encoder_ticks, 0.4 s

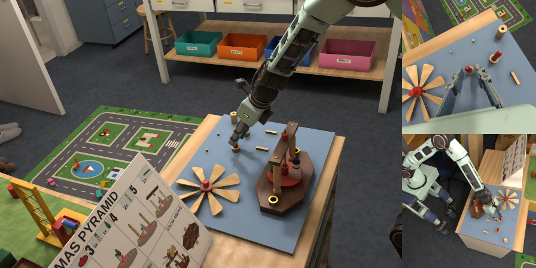R joints -21 52 -22 100 -101 -10 -60, 665 30 71, 47 -3 -88, -8 -100 0, 34. Torso joints 338. Camera 165 797 788, 52 -61 -60, -82 -55 -14
1809,2639,1799,3185,893,1933,1365,34,338

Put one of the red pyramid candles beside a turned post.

1811,2638,1801,3185,894,1934,1363,0,338
